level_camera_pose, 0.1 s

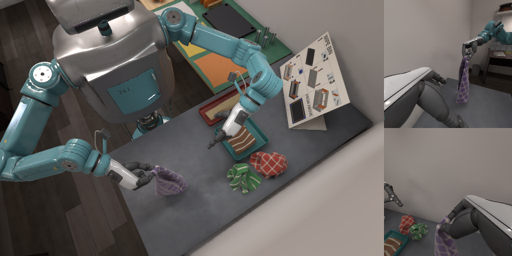R -155 644 168, 60 71 37, 52 0 -85, 0, tips 16 42 123, 17 52 124, 7 45 63. L 43 638 300, -56 82 13, 23 0 97, 71, tips 15 12 123, 16 -105 124, 6 -43 74. Base. Camera 1781, -4 90 44, 100 5 0
R461661292560571537552500415000t500500500i500500500m500500500 L511659325444582513523500597071t500500500i500500500m500500500 B500500500

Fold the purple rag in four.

R461660293t502521490i504481491 L511661325441579512520500598066t500496501i500503501
